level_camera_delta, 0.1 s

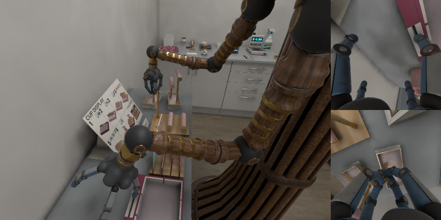R -74 601 1117, 0 100 0, -33 0 94, 6, tips 0 -12 179, 14 -2 179, 3 13 179, -11 2 178. L -203 602 361, -47 88 -2, 88 47 10, 195, tips 0 110 179, 110 0 179, 0 -110 179, -110 0 179. Base. Camera 719, 1 56 83, 100 -2 0

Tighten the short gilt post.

R501499500500509500494t501525483i466506475m496464474r530496478 L500500500m500500500r500500500 B500500500
